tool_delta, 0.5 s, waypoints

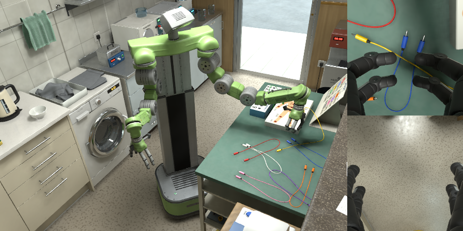R -290 1199 1297, 2 100 3, 71 0 -70, 126, tips 18 -74 147, 18 74 147, -18 74 147, -18 -74 147. L 614 1214 1479, -9 99 -10, 74 13 66, 22, tips 19 19 130, 18 -19 131, -18 -19 131, -18 19 131. Base. Camera 2111, -5 57 82, 100 9 0

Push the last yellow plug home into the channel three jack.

R500500500t500500500i500500500m500500500r500500500 L496452521500503569499t500500500i500500500m500500500r500500500 B500500500
